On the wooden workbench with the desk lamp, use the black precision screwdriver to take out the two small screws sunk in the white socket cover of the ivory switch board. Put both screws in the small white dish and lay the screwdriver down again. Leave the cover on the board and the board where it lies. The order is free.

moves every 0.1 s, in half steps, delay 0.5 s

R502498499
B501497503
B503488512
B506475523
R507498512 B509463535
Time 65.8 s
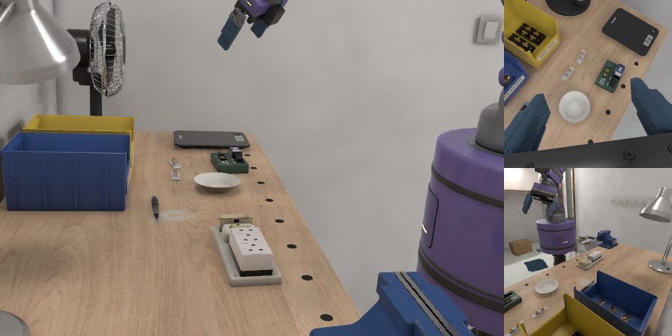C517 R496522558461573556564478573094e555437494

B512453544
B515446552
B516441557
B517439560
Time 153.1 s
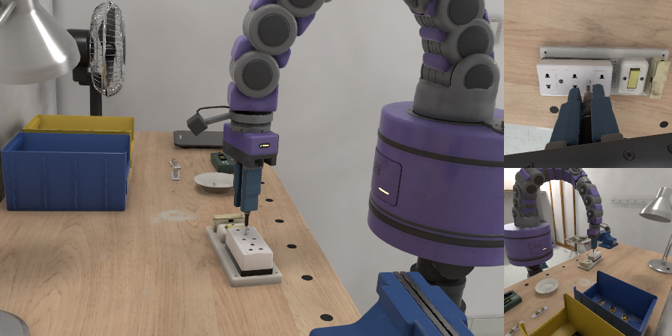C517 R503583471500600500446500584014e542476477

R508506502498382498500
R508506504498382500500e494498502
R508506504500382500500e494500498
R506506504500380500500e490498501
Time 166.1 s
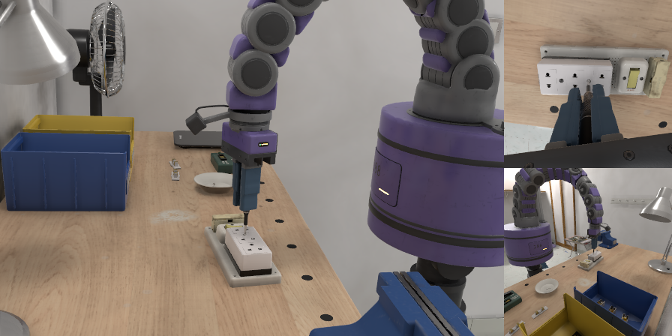C517 R503583471500600500453500588014e541476477

R504506500500392500500
R504506500500384498500
R506506500498380500500
R506506502498380500500
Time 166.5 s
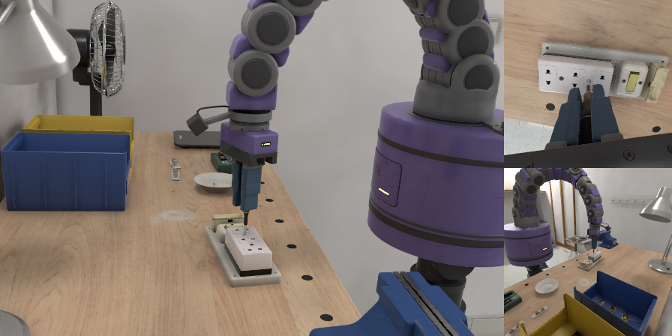C517 R503583471500600500433500574014e542476477

R506506502500382500500
R506506504500382500500
R506506504500382500500
R506506506500380500500
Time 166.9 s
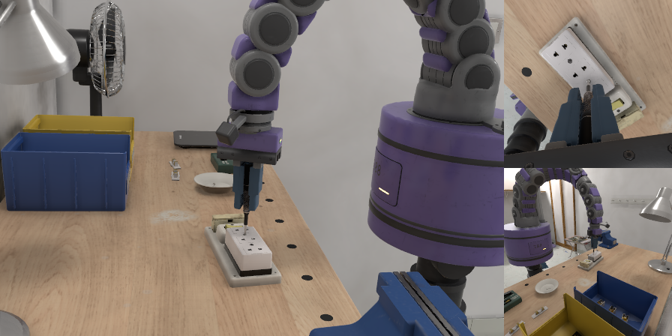C517 R504583471500600500400500501014e542475477

R504506506500380500500
R504506506500382500500
R502506506500382498500
R502506506500382500500
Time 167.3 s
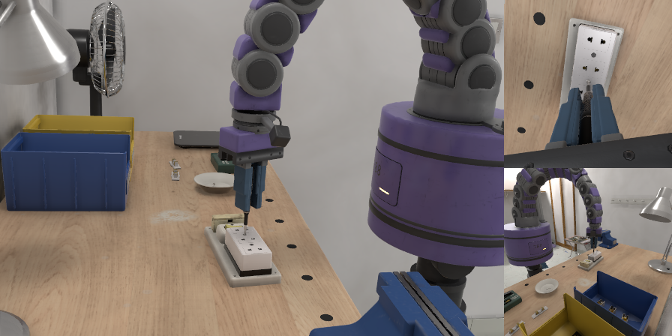C517 R504583471499600500435500424014e539472477

R502506506500382500500
R502506506502380500500
R500506506502380500500
R500506506500382500500
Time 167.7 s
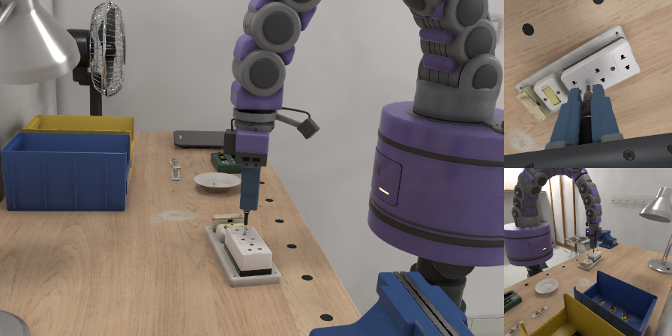C517 R504583472500600499516500401014e535470480

R500506504500382500500
R500506504500382502500e487506509
R500506502500380502500
R500506502500380500500
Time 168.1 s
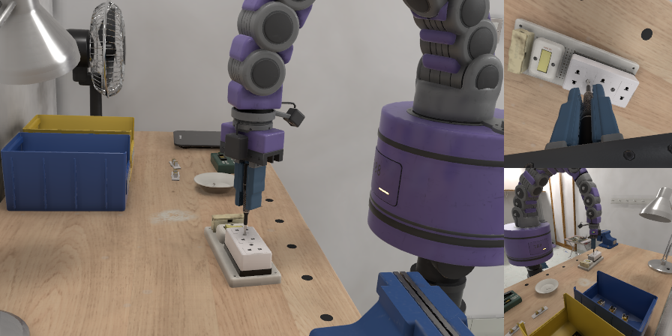C517 R504583472500600500586500449014e531468484

R500506500502384500500
R502506500500398502500
R502506500500416502500
R502500502500450500500
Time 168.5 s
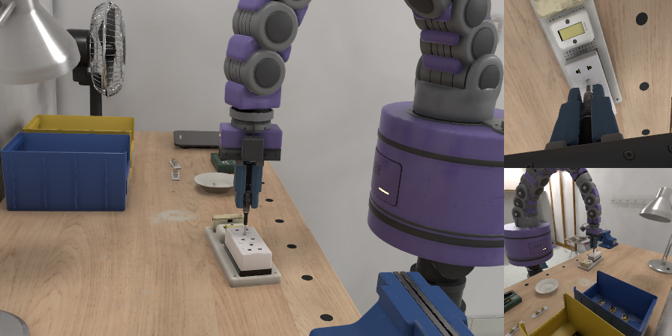C517 R503583472500600499594500533014e528468488

R502494502
R504490502500496500500
R506486504
R504490504
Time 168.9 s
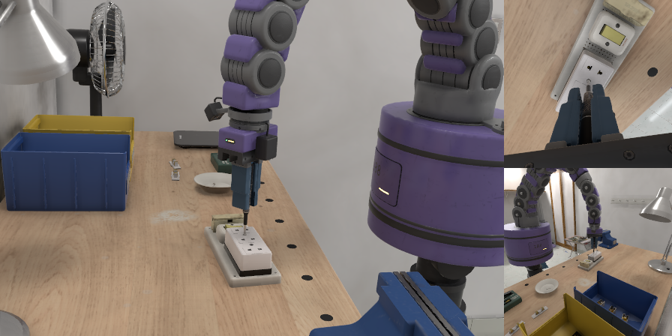C517 R503583472500600500546500589014e526468491

hold
hold
hold
R502494502
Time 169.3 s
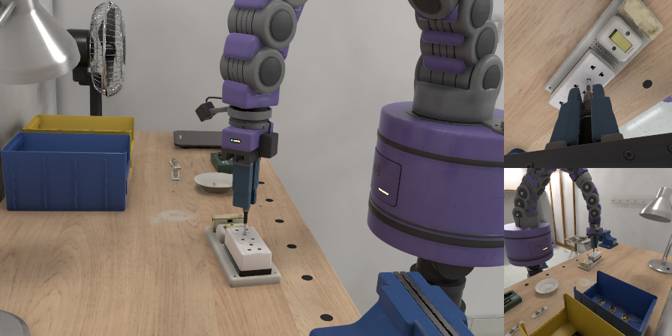C517 R503581472500600500539500592014e526467492

hold
R500492502
R500490502
R502490502
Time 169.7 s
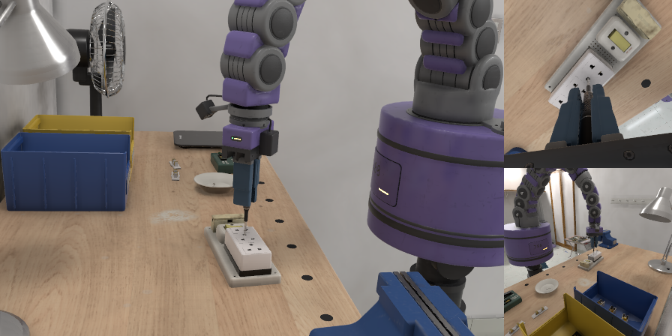C517 R503581472500600500539500592014e526467492

R502488502
R502488502
R502488502
R502488502
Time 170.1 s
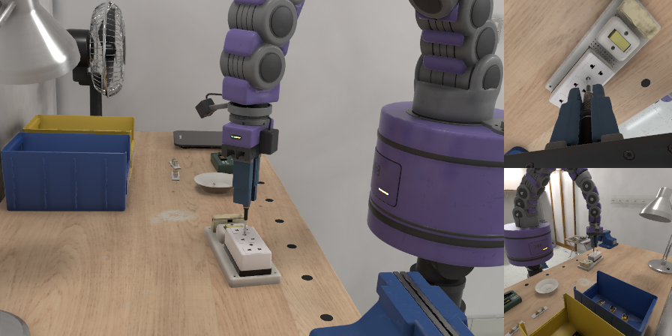C517 R503580472500600500539500592014e526466492

R500488502
R500488502
R502490502
R502490502
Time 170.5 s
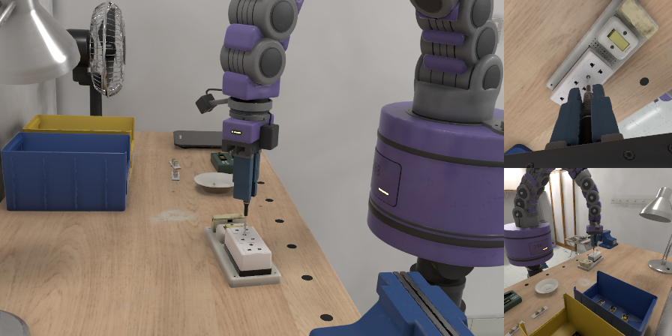C517 R503578472500600500539500592014e527465492

R502492502
hold
hold
hold
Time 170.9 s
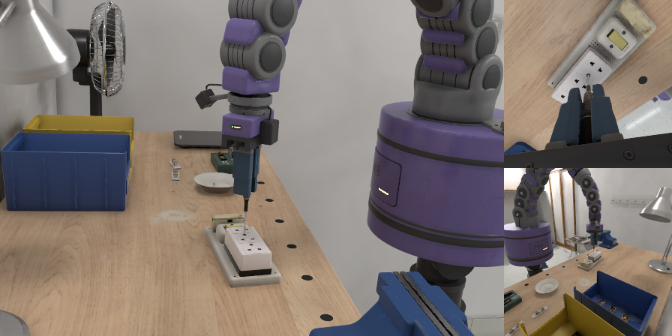C517 R503576472500600500539500592014e527463493

hold
hold
R498492506500512502500
R495488510498526504500
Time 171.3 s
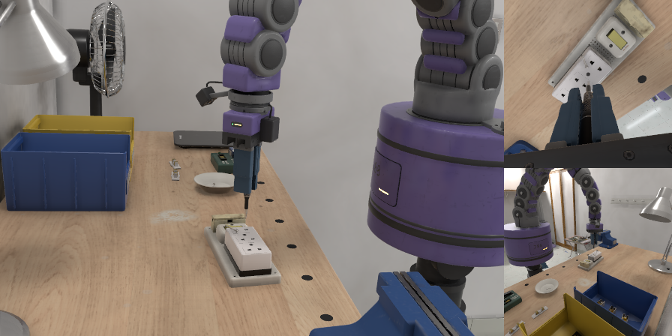C517 R503576472500600500539500592014e528463493

R491482516498544504500
R487478521498562504500
R480480527496580506500
R478484531494592508500
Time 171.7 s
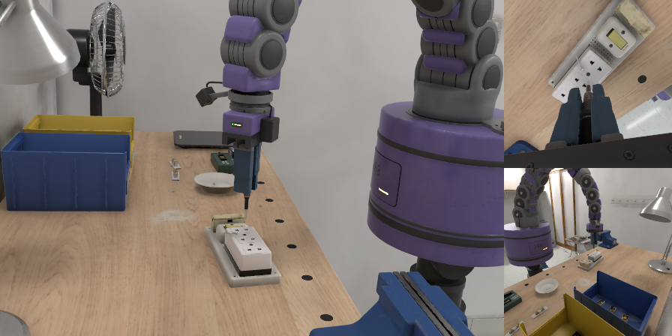C517 R502575472500600500542500591014e528463493

R476490533492594508500
R474494531492594508500
R472498530490596507500
R472500532488598505500
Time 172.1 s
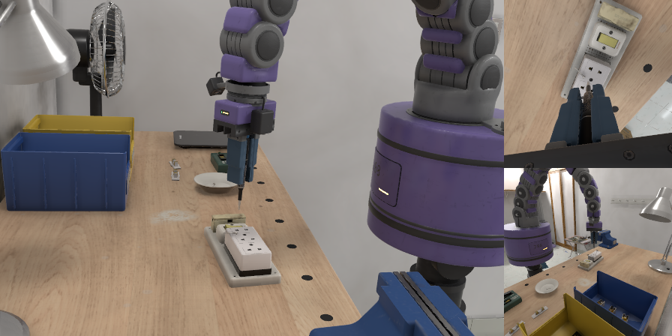C517 R499572476496600499577504564014e529460495

R474500533486598505500
R472500532484598507500
R472500530484596507500
R474500529482592505500e498512500
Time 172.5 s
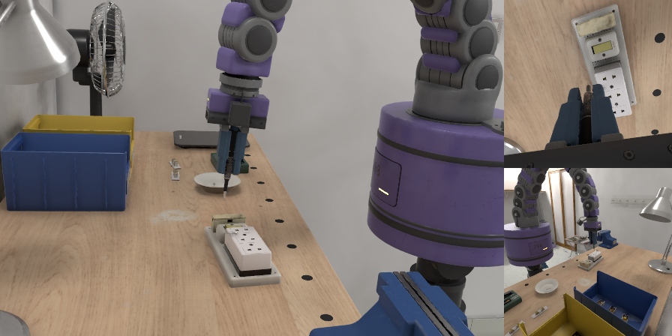C517 R493571482489599497599511497014e530459497

R474502529480592503500e496514502
R472502530478596505500
R472502530478594505500
R472500528476590505500
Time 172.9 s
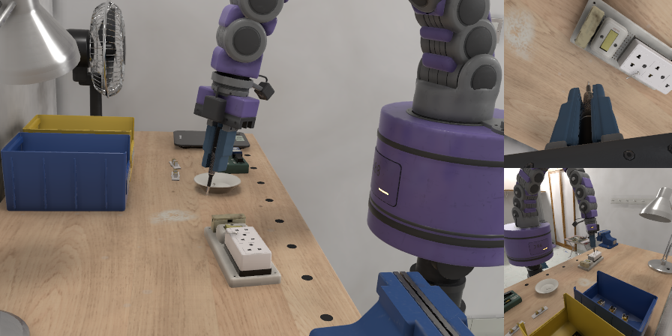C517 R487572489482598496571510430014e530460498

R470502528474590503500
R468506530472592502500
R470518530472590504500
R472532528472586504500
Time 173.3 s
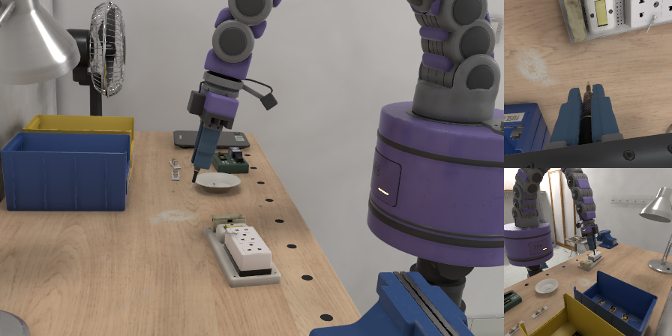C517 R481573495476597495508497400014e529463500

R477550525474576503500
R479560523476566503500
R483562519478556501500
R487556517482546501500
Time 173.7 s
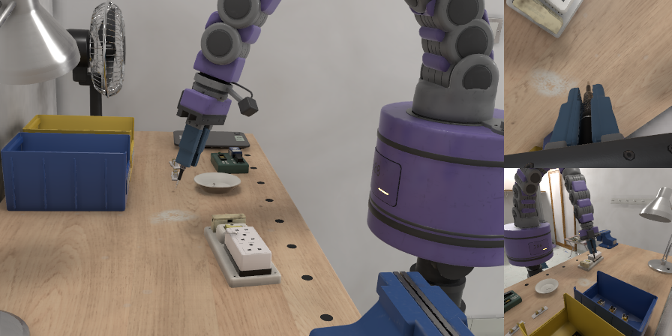C517 R474576500470595493445477420014e525466504

R493548514488532501500
R497534510492520502500
R502520506
R504510502500502502500
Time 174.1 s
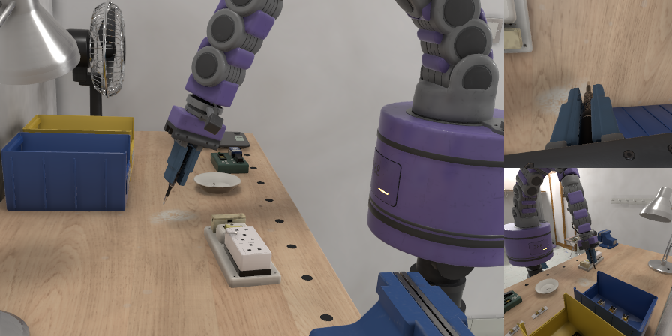C517 R468588505466594492414465463014e516475511

R504504500
hold
hold
R502500500498500498510
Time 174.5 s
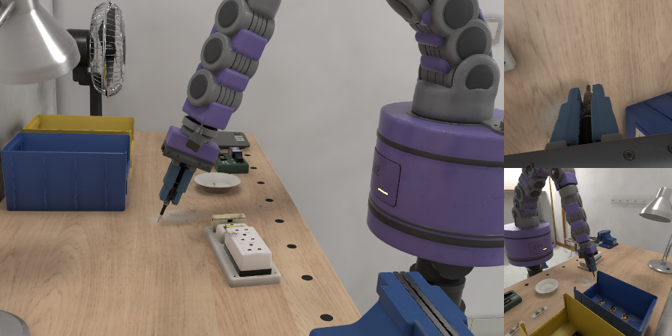C517 R467596507464593492409463480014e510482519

R504500502498500498504
R504496502
R508482504
R514466505
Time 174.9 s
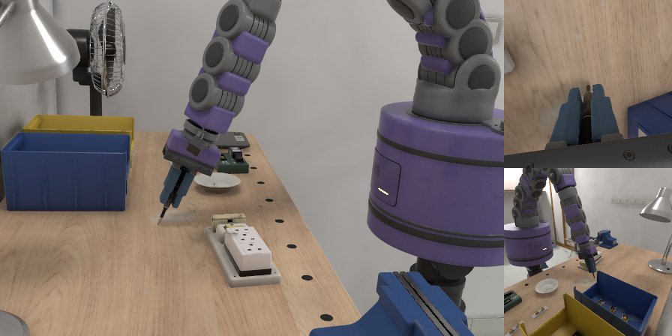C517 R467597507462592493410462481014e510483520

R520450505
R522442507
R520442507
R518454507
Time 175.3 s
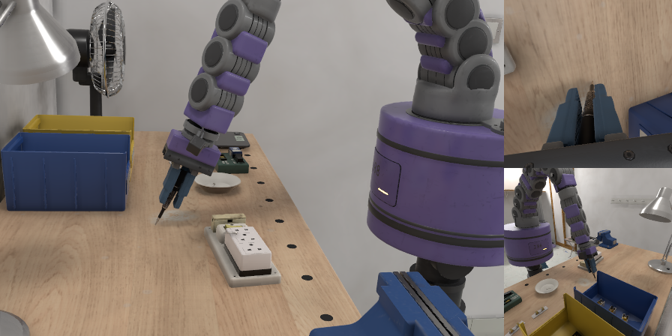C517 R467596507463593492409462481018e511482520

R512470505
R508484504500500500497
R504492504500500500496
hold
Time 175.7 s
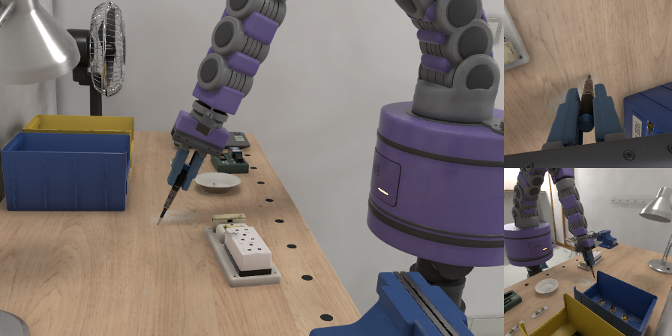C517 R472585508463593492409462481018e517472518

hold
R498496506498498498500
R489492511491498489500
R481490517483496481500
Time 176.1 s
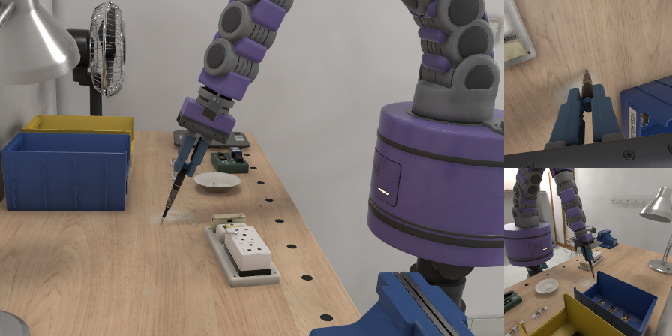C517 R473581508463593492409462481014e520468517

R473492522474494472500
R466496530468492466500e430528596
R462498536466490464500
R462500538466492464500
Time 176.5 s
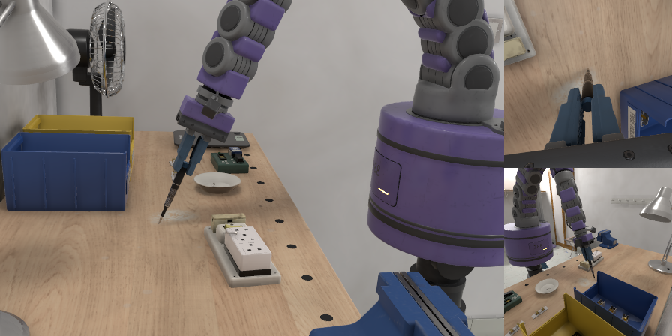C517 R472581509466593489408465481014e520468516

R466504534466494466500
R470508534470494472500
R480516541481496483500e453560583
R487522543492500496500e475540553
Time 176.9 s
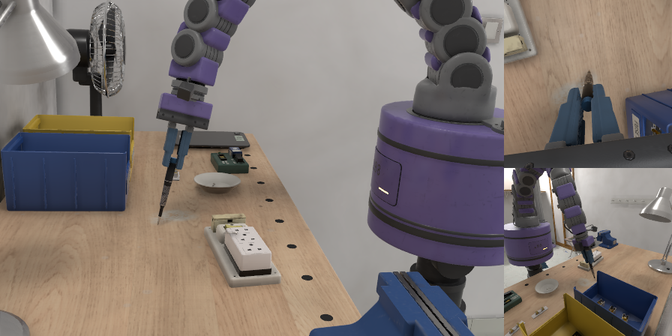C517 R465580514490595470403484481014e508474531

R494530540
R494536540
R492546536
R494548532
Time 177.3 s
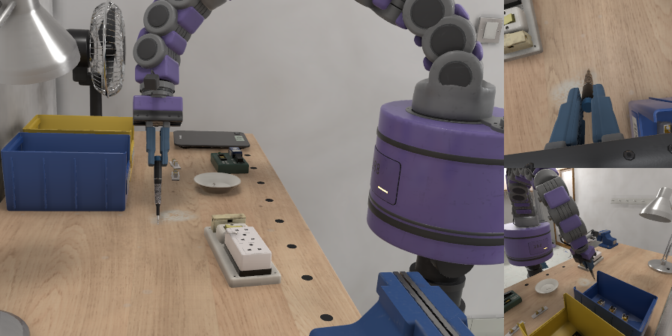C517 R459583522510588453402500478014e495487553

R496548528
R499548520
R499544512
R500534506
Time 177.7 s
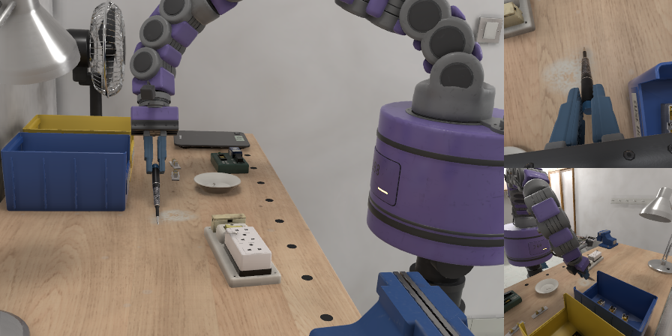C517 R457592530511587452402500479014e493496561

R502526504
R502516502502500500507
R502506500
hold
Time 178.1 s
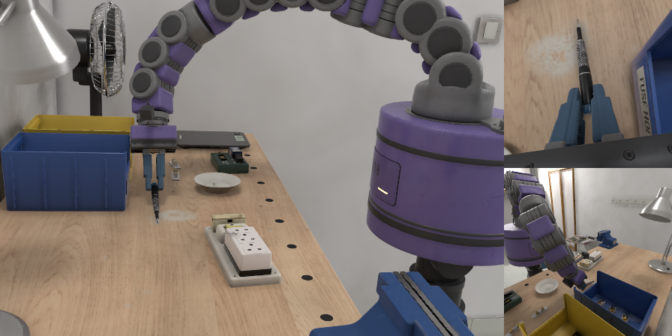C517 R456602535510587452402500479014e491506565

hold
hold
hold
R500490498
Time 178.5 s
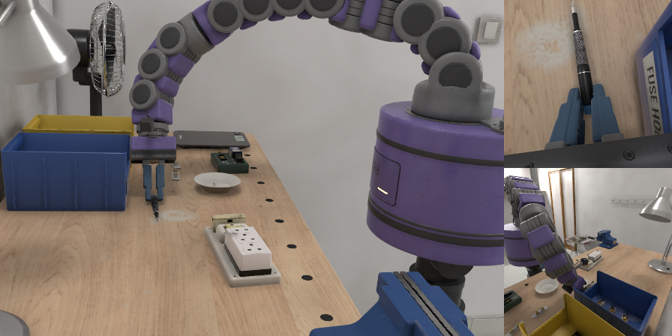C517 R456607536510587453402500479021e491509566

R500480498
R504460494500504502500
R511442487502510502503
R518430471504520500500
R527424453506530500500
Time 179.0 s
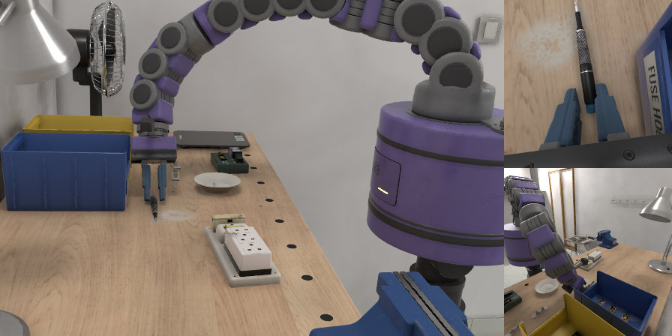C517 R456607536511587453402500479021e491509566

R536430438508538502500
R542440430508546502500
R546456425506552504500e560428405
R548470423506556504500e557444411
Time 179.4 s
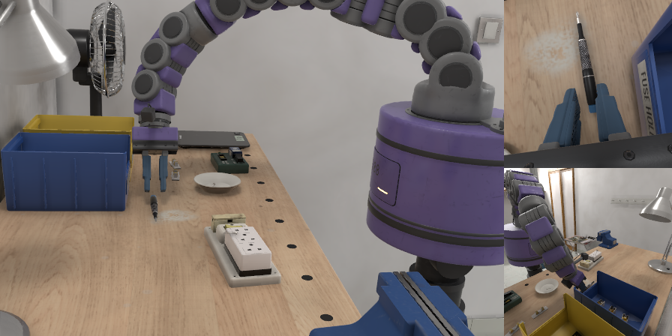C517 R457598534507588453401499484024e494496562

R543484440504546502500e546464438
R531492456502532502500e528482466
R522496471502524502500e519492481
R522496473500520502500e517496491
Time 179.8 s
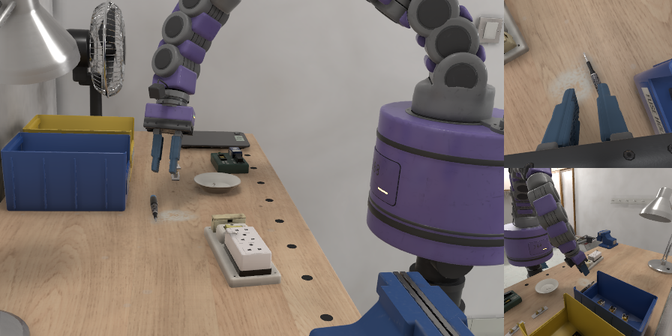C517 R464585521491590457401497515024e505477545

R524498473500520502500
R519496475500522504500
R519496475500522504500
R523498477500520502500
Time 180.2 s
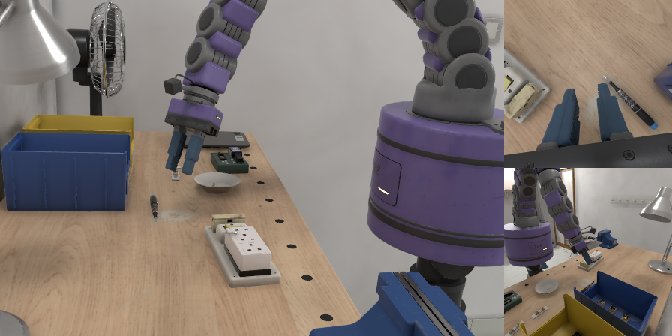C517 R471582509475590463410493544024e513472538

R523498477500518502500e520532529
R519498477498518504500e524538531
R519496477498518504500e525544525
R519496475498518504500e523542515
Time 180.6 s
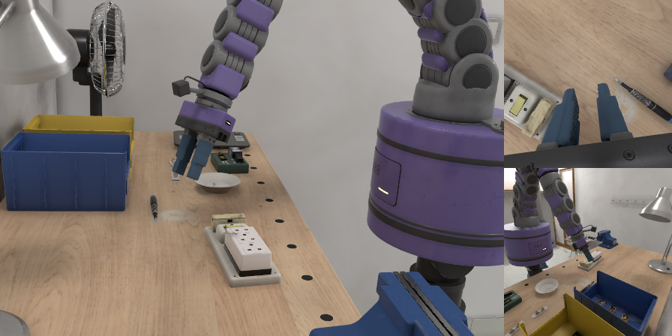C517 R475582503468589467419492558024e517473542

R521498475498518504500
R521498475498520504500
R528498466496528508500
R537496450491538512500
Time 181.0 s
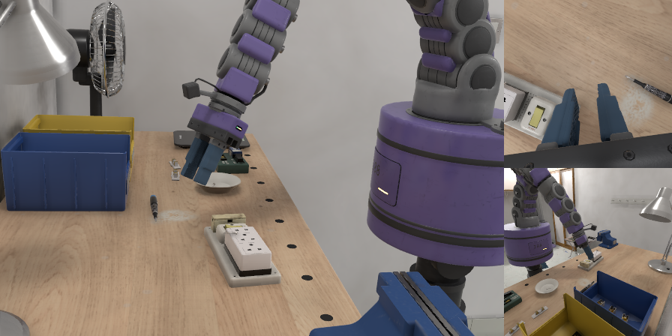C517 R479582497461587470428491569024e523481550

R544498438489544513500
R544506436487546513500
R542516438485544515500
R531522448487534513500
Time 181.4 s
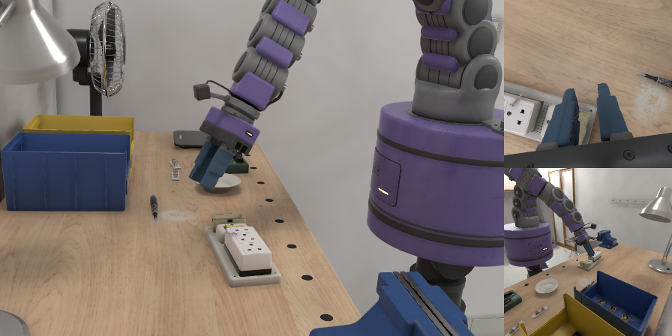C517 R484581492455585475439491579024e528490549

R522524461489524509500
R515520477494516506500
R511512489496510504500
R504504498
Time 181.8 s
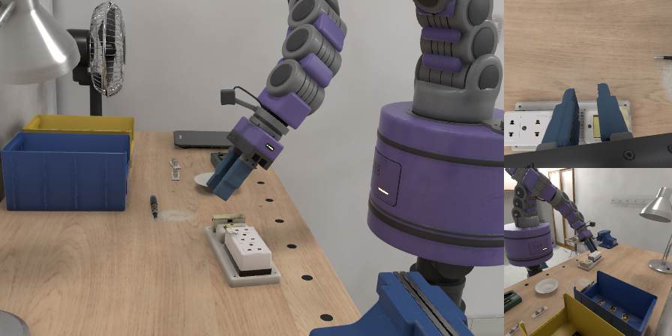C517 R492582479440578484468495595024e529496531

R502500502e499494484
hold
hold
R498506504500500500492
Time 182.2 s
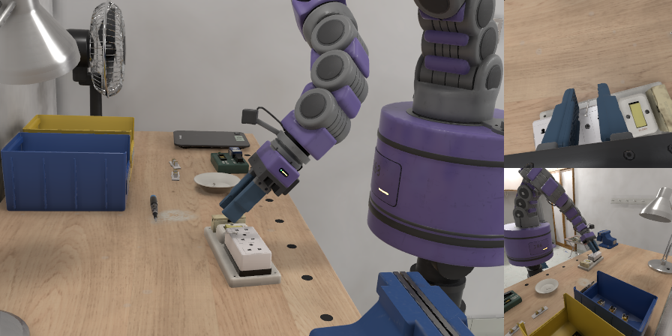C517 R496588471433573489484500599024e530501519

R492510504e495502482
R490516501e493498476
R492514502e493500478
R496510502e495500478
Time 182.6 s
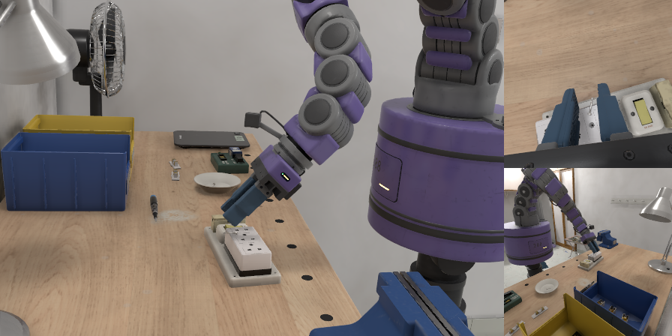C517 R496588470432573489485501599024e529500517

R500510502
R502504502500500500500
R504500502
Re499490476
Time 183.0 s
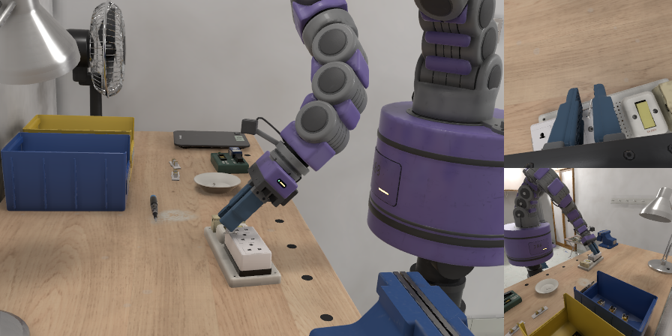C517 R494591470432573490485501599016e528500514

hold
hold
hold
R502498502500500500484
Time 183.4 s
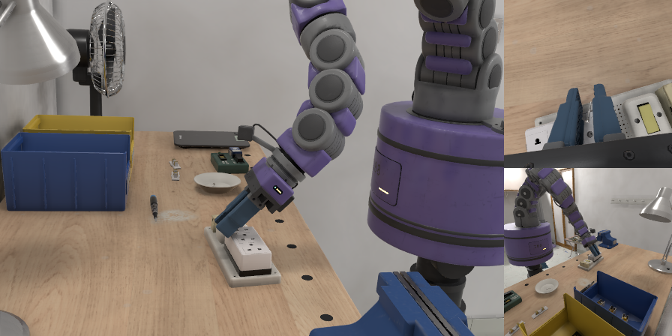C517 R494593470432573490485500599016e528501512

hold
hold
hold
hold
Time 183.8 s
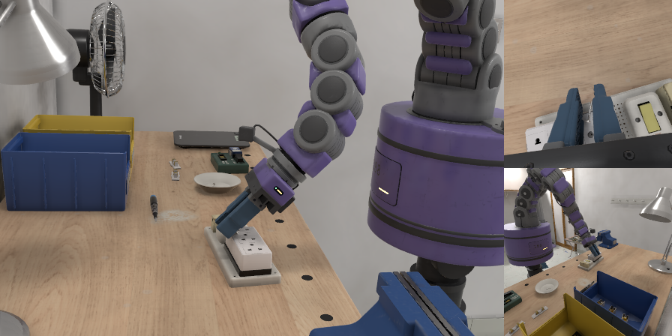C517 R494594470432573490485500599016e528500510

hold
hold
hold
R500490502
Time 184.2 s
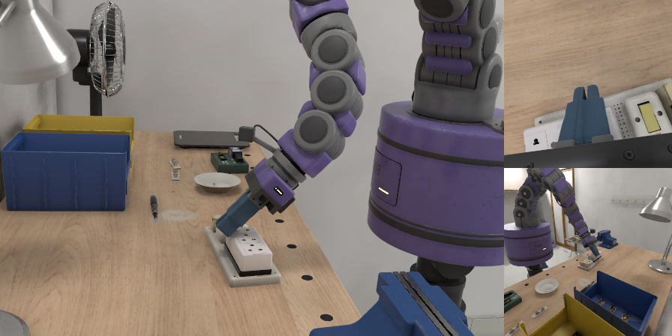C517 R494594470432573490485500599002e528500510

R500484504
R497478512500502500500
R495474526500504498500
R489474545500508498500
R482476565500512496500
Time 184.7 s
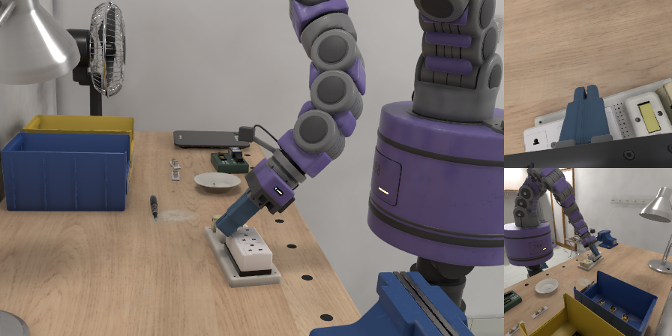C517 R494593470432573490485500599002e528499510

R477480587498516494500e488458535
R474484605498518494500
R474486613500520494500
R476488613500520492500
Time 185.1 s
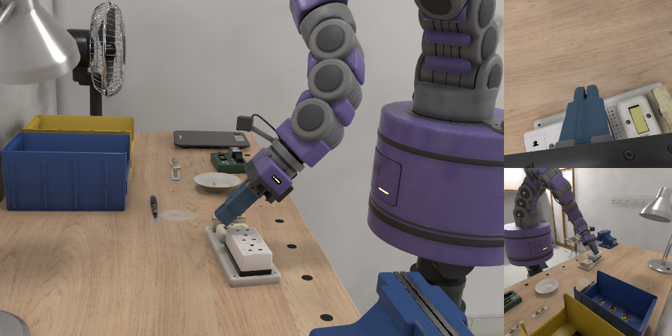C517 R492589475433574492488500599002e527495515

R482492609500520494500
R486496603500520496500
R494500602500520496500
R500506598500518498500
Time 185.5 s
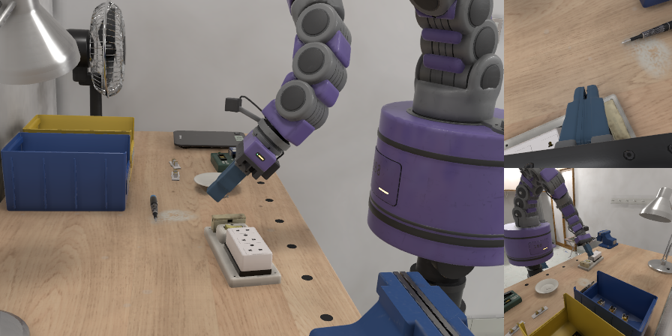C517 R487585496435576500501501600002e525488529

R505508586500516500500
R506510574502514500500
R506510568502512498500e471446414
R506510566500512498500e469446384
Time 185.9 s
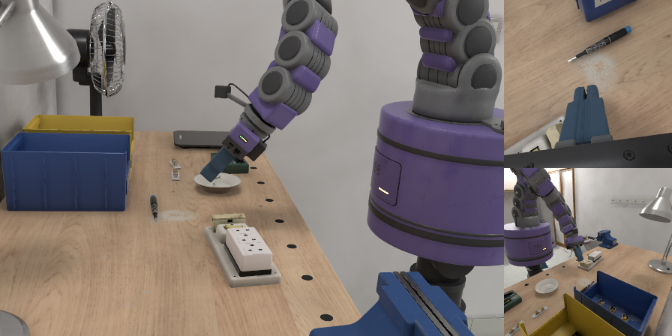C517 R484585519439579509516501599002e526487546

R508514573500514498500e476468396
R509516583502518498500e485492449
R509516583502516498500e490510507
R508520575502512500500
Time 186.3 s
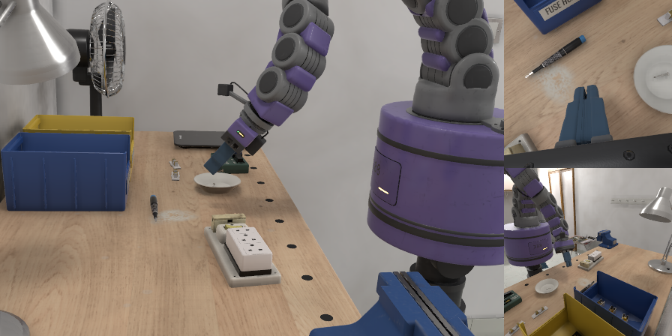C517 R484587535440578515525501597002e525485552

R506524566500508500500
R503526552500506500500
R500522538
R501516524
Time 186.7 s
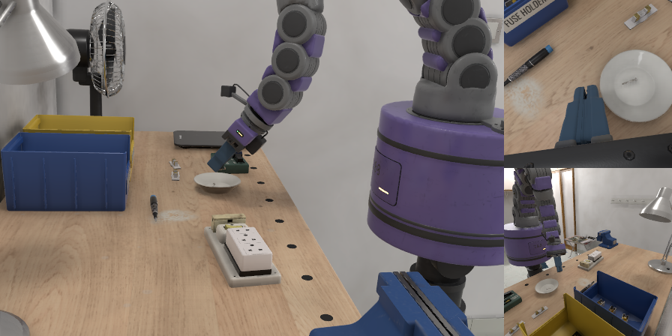C517 R486591550442579521534501594002e522482544

R503508512
R504502504
Re507512546
hold
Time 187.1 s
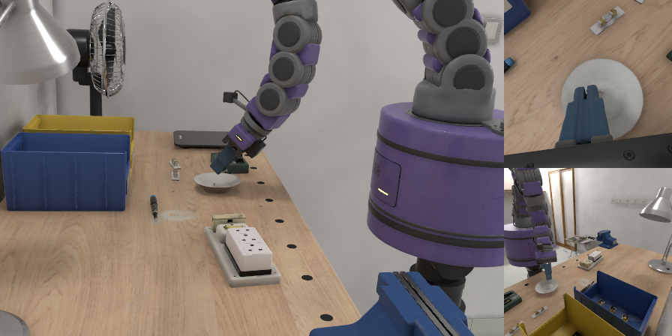C517 R486597561443579523539500592002e520488555

hold
hold
hold
hold
